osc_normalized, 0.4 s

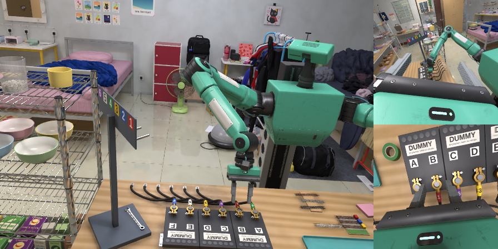R 599 -377 147, 33 0 -94, -1 -100 0, 46. L 526 108 665, -19 -97 -13, -91 23 -35, 110. Base. Camera 1433 -620 789, -92 3 -40, 0 100 7

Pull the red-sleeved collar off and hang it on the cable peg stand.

[-0.015, 0.001, -0.045, 0.003, 0.004, -0.007, 0.16, 0.000, 0.000, 0.000, 0.000, 0.000, 0.000, -1.00, 0.000, 0.000, 0.000]
